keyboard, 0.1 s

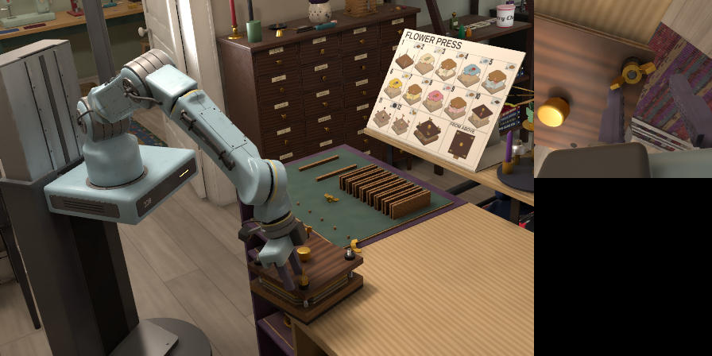R -11 685 1031, 25 96 -10, -35 0 -94, 42. Base. Camera 788, -4 42 90, 100 10 0

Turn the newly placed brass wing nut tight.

> d9 s4
